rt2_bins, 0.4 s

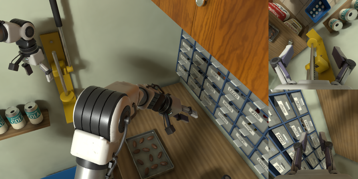R 654 -370 45, 42 -65 -63, -16 63 -76, 32. L 564 249 104, 0 0 -100, 0 100 0, 96. Camera 76 -402 710, 66 30 -69, 40 -91 -1

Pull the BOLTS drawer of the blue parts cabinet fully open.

0 159 92 114 58 105 161 170 128 128 127 128 128 128 0
